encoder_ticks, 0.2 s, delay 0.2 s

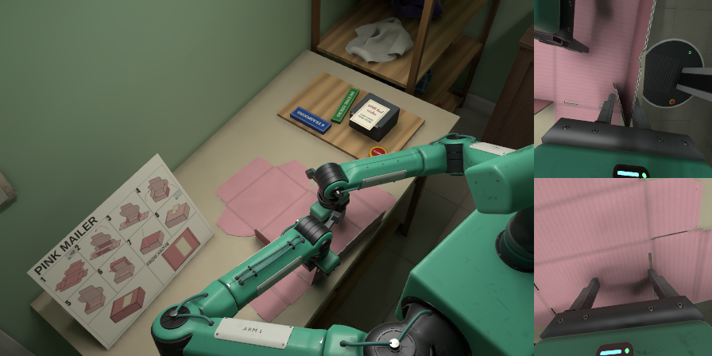R joints 47 22 -68 101 -127 99 -113, 503 -50 15, -2 0 -100, 2 -100 0, 90. L joints 73 37 -101 123 67 -71 1, 409 77 51, 0 -16 -99, -100 -3 1, 30. Torso joints 671. Base. Camera 0 525 1253, 49 -36 -80, -65 -75 -6
2583,2303,1273,3197,598,3174,759,90,2875,2464,899,3444,2807,1241,2064,30,671,0,0,2048

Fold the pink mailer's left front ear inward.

2576,2303,1271,3185,597,3162,753,90,2916,2476,933,3488,2864,1203,2070,51,671,0,0,2048
